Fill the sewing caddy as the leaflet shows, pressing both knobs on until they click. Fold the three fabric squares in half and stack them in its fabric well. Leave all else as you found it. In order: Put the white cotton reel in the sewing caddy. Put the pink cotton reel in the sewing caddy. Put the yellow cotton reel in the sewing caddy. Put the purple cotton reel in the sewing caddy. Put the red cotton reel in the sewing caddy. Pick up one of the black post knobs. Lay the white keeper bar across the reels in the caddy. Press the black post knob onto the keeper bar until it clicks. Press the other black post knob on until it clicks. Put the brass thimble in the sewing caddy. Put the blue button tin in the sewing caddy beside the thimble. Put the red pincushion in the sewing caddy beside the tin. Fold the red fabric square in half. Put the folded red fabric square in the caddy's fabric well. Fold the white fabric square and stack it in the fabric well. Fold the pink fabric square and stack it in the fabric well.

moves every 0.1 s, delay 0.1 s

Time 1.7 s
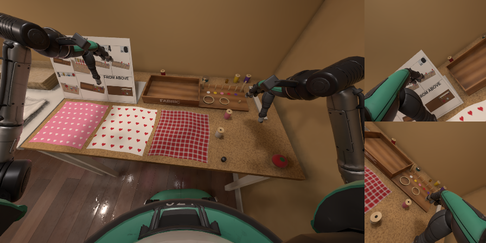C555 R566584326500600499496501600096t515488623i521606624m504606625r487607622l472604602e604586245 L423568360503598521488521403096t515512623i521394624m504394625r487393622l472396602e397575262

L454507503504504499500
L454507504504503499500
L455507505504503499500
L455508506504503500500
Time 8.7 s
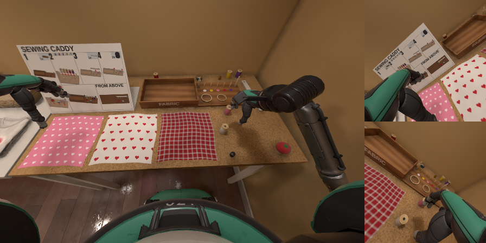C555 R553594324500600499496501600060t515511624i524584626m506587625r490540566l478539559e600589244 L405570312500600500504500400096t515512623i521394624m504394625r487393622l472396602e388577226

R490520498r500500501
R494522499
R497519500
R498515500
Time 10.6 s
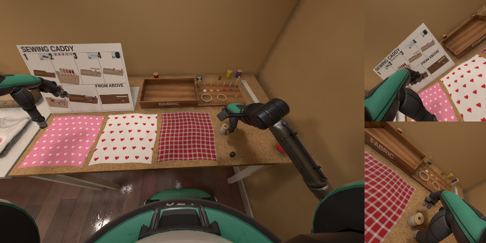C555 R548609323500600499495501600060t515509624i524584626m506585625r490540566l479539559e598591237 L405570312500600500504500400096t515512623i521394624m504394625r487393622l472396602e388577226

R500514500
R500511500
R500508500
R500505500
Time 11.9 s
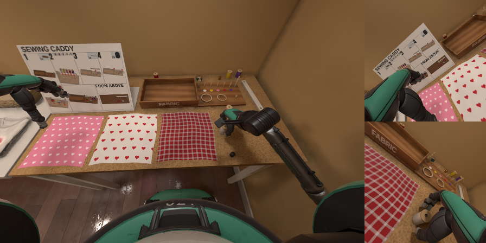C555 R548616323500600499495501600047t515515624i524577626m506578625r490540566l479539559e598592233 L405570312500600500504500400096t515512623i521394624m504394625r487393622l472396602e388577226

Rt500504500i500494500m500495500
Rt500504500i500494500m500495500
Rt500504500i500494500m500495500
Rt500504500i500494500m500495500
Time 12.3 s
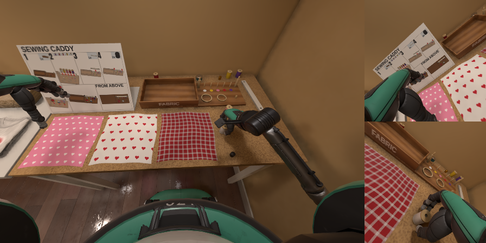C555 R548616323500600499495501600036t515520624i524570626m506571625r490540566l479539559e598592233 L405570312500600500504500400096t515512623i521394624m504394625r487393622l472396602e388577226

Rt500504500i500494500m500495500
Rt500505500i500494500m500495500
Rt500505500i500494500m500495500
Rt499500500i500499500m500495500
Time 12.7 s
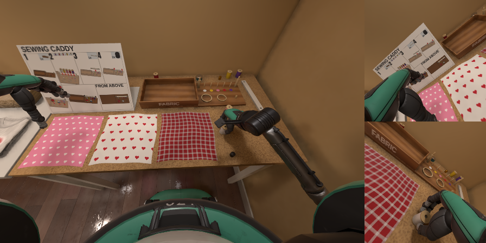C555 R548616323500600499495501600025t515524625i524564626m506565625r490540566l479539559e598592233 L405570312500600500504500400096t515512623i521394624m504394625r487393622l472396602e388577226

Rm500495500
Rt500504499i499496499m500499499
Rt501512497i499493498m500498498r500500498l500500499
Rt502515497i499492498m500497498r500500497l500500497
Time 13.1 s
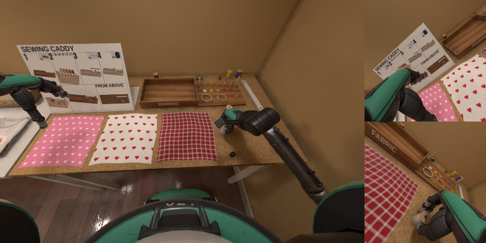C555 R548616323500600499495501600024t515524625i524562626m506562625r490540566l479539559e598592233 L405570312500600500504500400096t515512623i521394624m504394625r487393622l472396602e388577226

Rt502513497r500500497l501500497
R500495499m500496499r500500497
R500488499r500500497l501501497
R500478500i498492497m499495498r500500497
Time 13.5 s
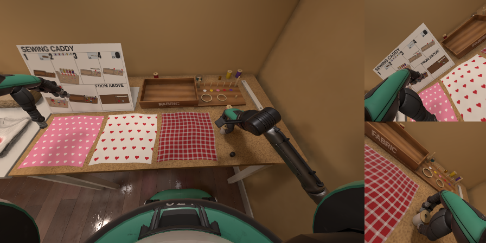C555 R548614323500600499495501600022t515526624i524562626m507563625r490540563l479539556e598591233 L405570312500600500504500400096t515512623i521394624m504394625r487393622l472396602e388577226

R500469500t502512497i498491497r500500497l500500498
R499466503t502513497r500500497l500500498
R498470508
R497477516t502514497r500501498l500501498
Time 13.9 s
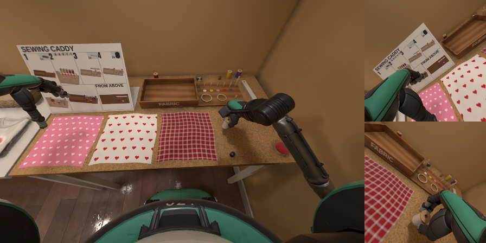C555 R548602324500600500495500600021t515526624i524562626m506562625r490540559l479540553e598591239 L405570312500600500504500400096t515512623i521394624m504394625r487393622l472396602e388577227

R495487525
R493494532i498490497r499501499l500501499
R493497535t502515496m500495498r499501499l500501499
R493498536t502516496
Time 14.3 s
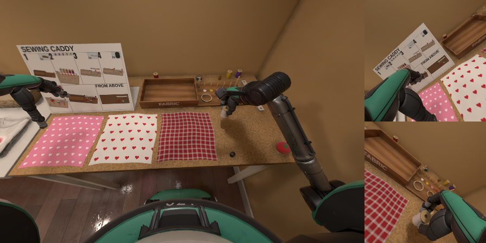C555 R545597335500600499495501600021t515526624i524562626m506562625r490541557l479541551e594591253 L405570312500600500504500400096t515512623i521394624m504394625r487393622l472396602e388577226

R493499537r500501499
R493500537r500501499l500501500
R493499537
R493499537
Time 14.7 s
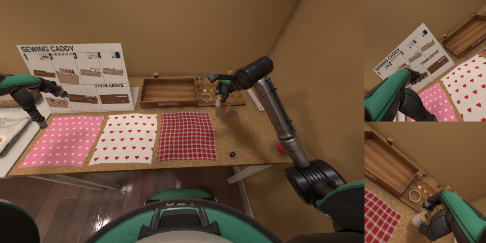C555 R542597351500600499495501600021t514526624i524562626m506562625r490542556l478542551e588589265 L405570312500600500504500400096t515512623i521394624m504394625r487393622l472396602e388577226

R492500537
R492500537
R493499537
R493499537
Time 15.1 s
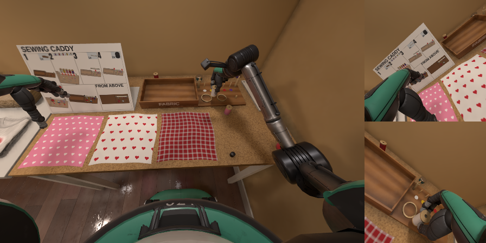C555 R539596367500600499495502600021t514526624i524562626m506562625r490542556l478542551e581585276 L405570312500600500504500400096t515512623i521394624m504394625r487393622l472396602e388577226

R493500537
R493500537
R493500537
R493502537
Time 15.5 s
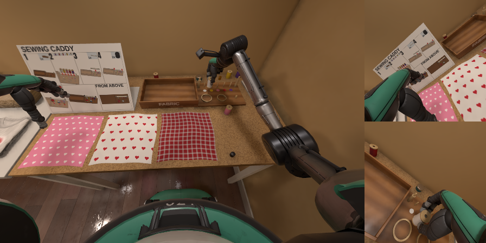C555 R536596383500600498495502600021t514526624i524562626m506562625r490542556l478542551e573579287 L405570312500600500504500400096t515512623i521394624m504394625r487393622l472396602e388577226

R494505535
R496508530
R498511522
R500510513
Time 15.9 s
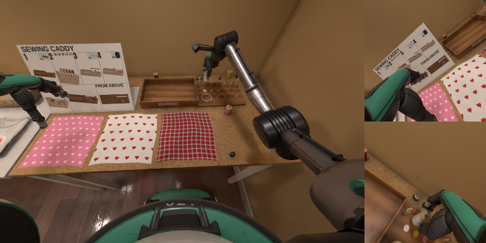C555 R533599396500600498495502600021t514526624i524562626m506562625r490542556l478542551e565570295 L405570312500600500504500400096t515512623i521394624m504394625r487393622l472396602e388577226

hold
hold
hold
hold
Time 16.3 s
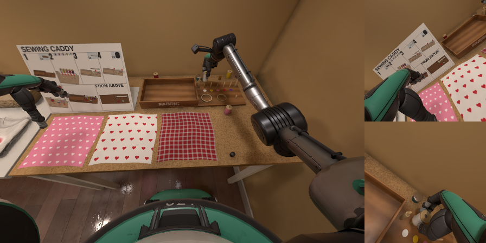C555 R533601399500600499495501600021t514526624i524562626m506562625r490542556l478542551e563568296 L405570312500600500504500400096t515512623i521394624m504394625r487393622l472396602e388577226

R500501500
hold
Rt503515496i498489496r500501499
R501500500
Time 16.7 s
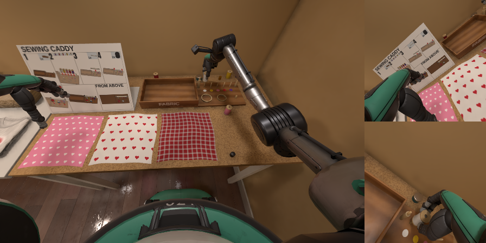C555 R533601399500600500495500600021t514526624i524562626m506562625r490542556l478542551e563568296 L405570312500600500504500400096t515512623i521394624m504394625r487393622l472396602e388577226

hold
hold
hold
R500502499
R499504499
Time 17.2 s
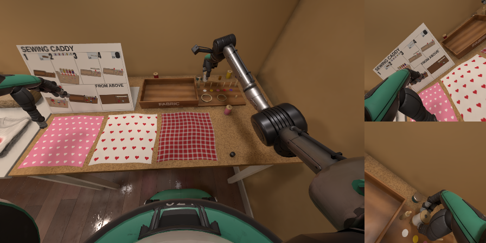C555 R534601399500600500495500600021t515526624i524562626m506562625r490543556l478542551e563568296 L405570312500600500504500400096t515512623i521394624m504394625r487393622l472396602e388577226

R499505499
R500505500
R500505500
R500505499
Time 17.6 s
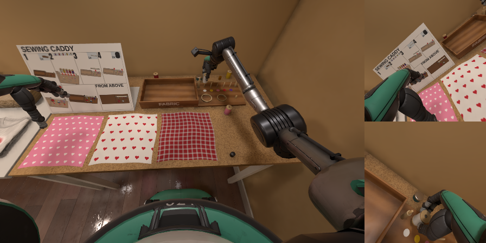C555 R534603399500600500495500600021t515526624i524562626m506562625r490543556l478542551e563569296 L405570312500600500504500400096t515512623i521394624m504394625r487393622l472396602e388577226

R500505499m501496499
R501505500
R500505500
R500505500
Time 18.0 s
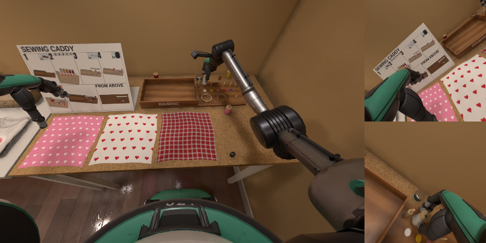C555 R534606398500600499495501600021t515526624i524562626m507562625r490543556l478542551e563570295 L405570312500600500504500400096t515512623i521394624m504394625r487393622l472396602e388577226

R500505500
R500505500
R500505500
R500505500
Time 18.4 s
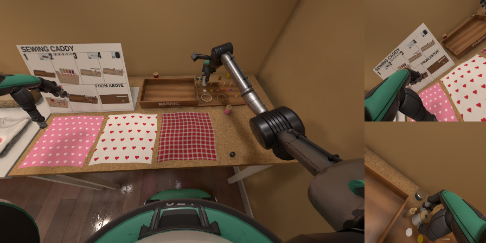C555 R533608398500600500495500600021t515526624i524562626m507562625r490543556l478542551e563570295 L405570312500600500504500400096t515512623i521394624m504394625r487393622l472396602e388577226

R500505500
R500505499
R500505499
R500504500
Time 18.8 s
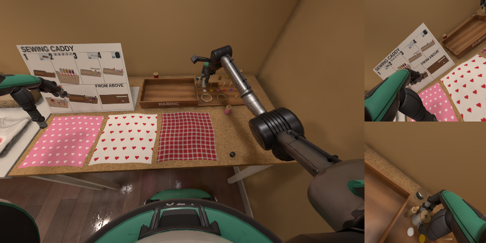C555 R533610398500600500495500600021t515526624i524562626m507562625r490543556l478542551e562571295 L405570312500600500504500400096t515512623i521394624m504394625r487393622l472396602e388577226

R500505500
R500505500
hold
hold
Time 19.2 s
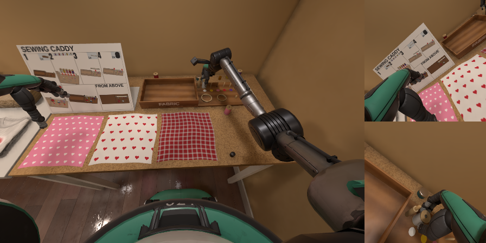C555 R533613398500600500495500600021t515526624i524562626m507562625r490543556l478542551e562572294 L405570312500600500504500400096t515512623i521394624m504394625r487393622l472396602e388577226

hold
Rt501508498i499494498m500498499
Rt499500500i500499500m500499500
Rt500499500i500501500m500501500
Rt500499500i500502500m500502500
Rt501499500i500502500m500503500
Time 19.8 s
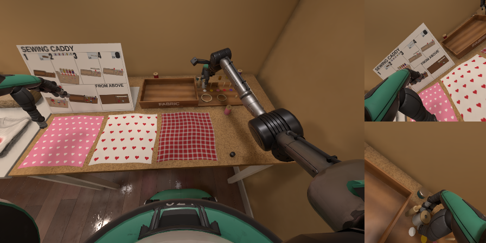C555 R533613398500600500495500600024t514524624i524563626m507563625r490543556l478542551e562572294 L405570312500600500504500400096t515512623i521394624m504394625r487393622l472396602e388577226

Rt500498500i500503500m500503500
Rt500492500i500510500m500510500r500498504l501498502
Rt500488500i500515500m500515500l500499503
Rt500491500r500498507l501498506
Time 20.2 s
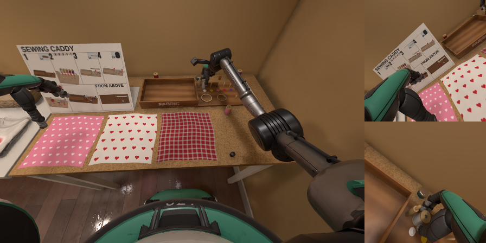C555 R533613398500600500495500600032t515521624i524568626m507568625r490542556l478542551e562572294 L405570312500600500504500400096t515512623i521394624m504394625r487393622l472396602e388577226

Rt500496500l500499504
Rr500500504
Rr500500502l500500502
Rr500500502
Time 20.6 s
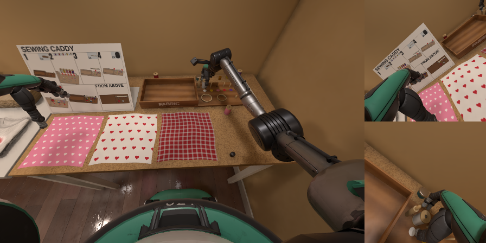C555 R533613398500600500495500600053t514513624i524580626m507580625r490541564l478540557e562572294 L405570312500600500504500400096t515512623i521394624m504394625r487393622l472396602e388577226

Rr500500502
Rl500500501
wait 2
R500491500l501500501
R500482499
R501473498500501500500l501499501
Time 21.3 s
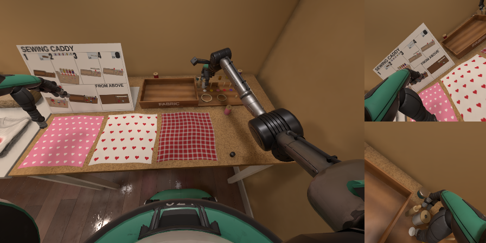C555 R533611398500600500495500600053t514513624i524580626m507580625r490541566l478540559e562571294 L405570312500600500504500400096t515512623i521394624m504394625r487393622l472396602e388577226

R503469495
R507472488
R511482480
R515492472
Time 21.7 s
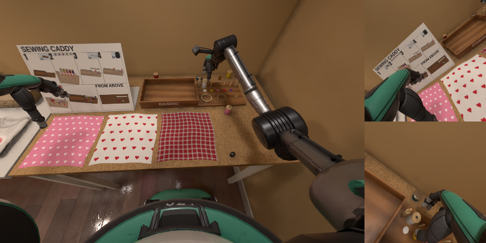C555 R535600396500600500496500600053t514513624i524580626m507580625r490541566l479539560e565571294 L405570312500600500504500400096t515512623i521394624m504394625r487393622l472396602e388577226

R517497467
R518500464e527518477
R519501464
R519501464
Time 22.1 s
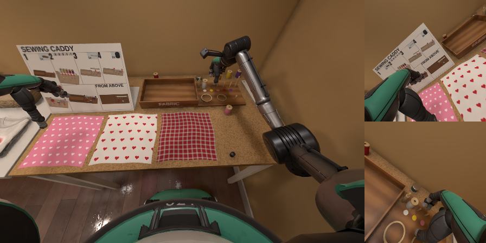C555 R542597383500600500496500600053t514513624i524580626m507580625r490541566l479539560e575579286 L405570312500600500504500400096t515512623i521394624m504394625r487393622l472396602e388577226

R519501464
R519500464
R518500464
R518501464
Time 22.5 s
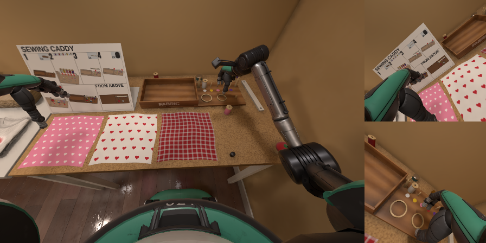C555 R550597367500600500496500600053t514513624i524580626m507580625r490541566l479539560e586585274 L405570312500600500504500400096t515512623i521394624m504394625r487393622l472396602e388577226

R518503465
R515509471
R511517480
R506521490
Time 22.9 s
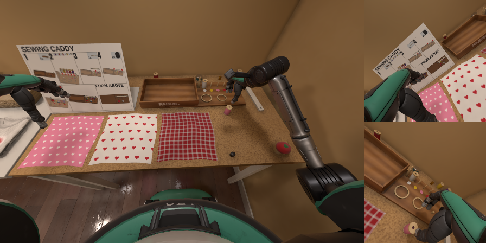C555 R557599353500600500496500600053t514513624i524580626m507580625r490541566l479539560e594588262 L405570312500600500504500400096t515512623i521394624m504394625r487393622l472396602e388577227

R502519497
R500512500
hold
hold
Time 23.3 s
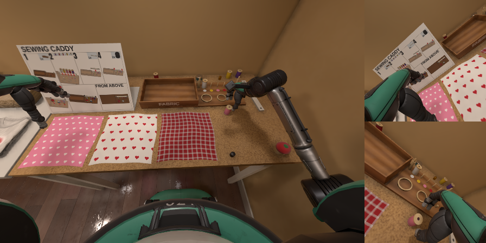C555 R558606351500600499496501600053t514513624i524580626m507580625r490541566l479539560e595589256 L405570312500600500504500400096t515512623i521394624m504394625r487393622l472396602e388577226

R500500500
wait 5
R499499500
hold
hold
